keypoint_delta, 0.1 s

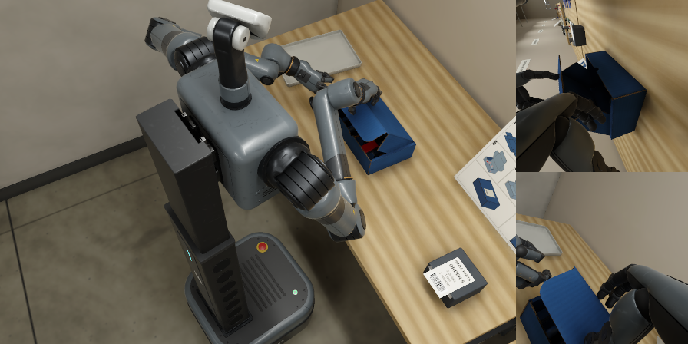R 260 1223 1027, 9 99 12, 66 -15 74, 49, tips 17 14 124, 27 81 125, 6 78 124, -15 74 121. L 178 1292 1182, 72 52 46, -51 -4 86, 70, tips 17 -3 124, 28 -90 124, 6 -90 124, -13 -40 67. Base. Camera 2219, -4 84 54, 100 5 0

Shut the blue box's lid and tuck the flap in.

R501501500502498503496500497t500500500i500497500m500500500r500501500 L537475524479527490476533499t500500500i500500500m500500500r500500500 B500500500
